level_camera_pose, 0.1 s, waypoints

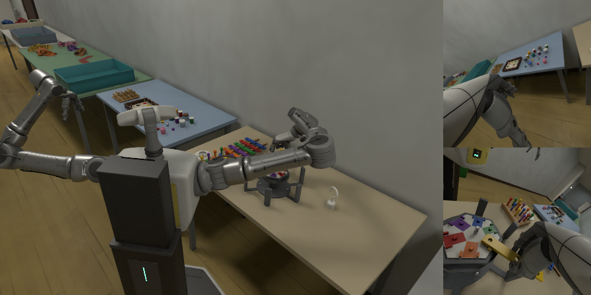R 287 834 1270, -1 100 0, -94 -1 33, 17, tips 16 36 134, 25 69 135, 7 69 135, -11 47 60. L -726 610 1325, 0 100 0, -18 0 -98, 104, tips 9 10 133, 25 -112 135, 7 -113 135, -11 -113 131. Base. Camera 952, 0 52 85, 100 1 0
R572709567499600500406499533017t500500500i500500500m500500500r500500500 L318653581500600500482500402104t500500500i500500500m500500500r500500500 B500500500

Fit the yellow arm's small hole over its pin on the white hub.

R572709567499600501406499534003t499519494i499491497m500490496r500499500
